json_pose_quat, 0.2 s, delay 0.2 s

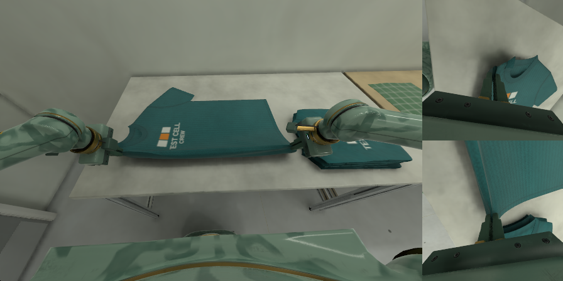R 404 -317 82, 31 0 -95, 95 0 31, 4. L 411 307 81, 32 0 -95, 95 0 32, 6. Base. Head -3 54. Camera 142 -4 504, 58 -3 -81, -5 -100 0
{"right": {"position": [0.404, -0.317, 0.082], "rotation": [0.110, 0.698, 0.699, 0.111], "gripper": 0.004}, "left": {"position": [0.411, 0.307, 0.081], "rotation": [0.115, 0.698, 0.697, 0.116], "gripper": 0.006}, "base": [0.000, 0.000, 0.000], "head": [-0.051, 0.951]}

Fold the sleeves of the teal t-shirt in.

{"right": {"position": [0.375, -0.316, 0.056], "rotation": [0.128, 0.695, 0.696, 0.127], "gripper": 0.000}, "left": {"position": [0.383, 0.308, 0.055], "rotation": [0.130, 0.695, 0.694, 0.136], "gripper": 0.007}}
